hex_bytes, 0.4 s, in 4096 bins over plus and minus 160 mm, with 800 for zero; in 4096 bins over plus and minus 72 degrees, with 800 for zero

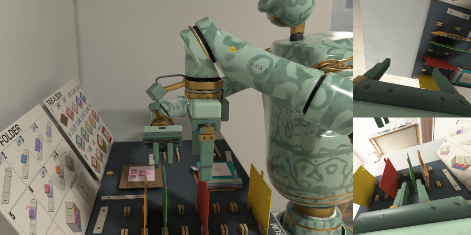R -34 358 856, 5 45 -89, -100 2 -5, 24. L 45 245 599, 0 100 1, -6 -1 100, 110. Base. Camera 1266, 0 26 96, 100 0 0

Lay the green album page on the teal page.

80C8149208078017F0C85800800800800800800000800800800
